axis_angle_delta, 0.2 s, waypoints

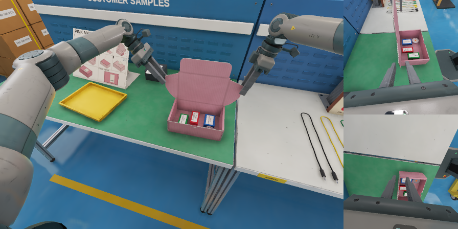R 768 -141 188, -4 21 -98, -100 5 5, 34. L 768 218 185, 0 -64 -77, -100 -6 5, 34. Base. Head 14 45. Camera 136 21 614, 68 17 -71, 24 -97 0

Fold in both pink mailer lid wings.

right position: -0.1 1.6 -2.0; rotation: 0.53 -0.47 0.70 0.2; gripper: 0.0
left position: 0.0 -1.7 -1.9; rotation: -0.68 -0.74 0.00 0.2; gripper: 0.0
base: 0.0 0.0 0.0
head: -0.6 0.0
